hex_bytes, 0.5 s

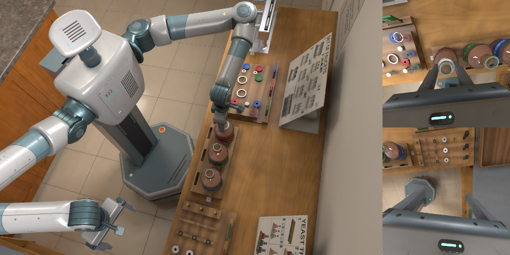R -384 962 123, 0 100 0, -52 0 -85, 128. L -17 1181 602, 0 100 0, -28 0 -96, 52. Base. Camera 1345, -13 89 45, 99 14 0

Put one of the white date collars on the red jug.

8008008008008008000008057FF7F58008008007EE800800800
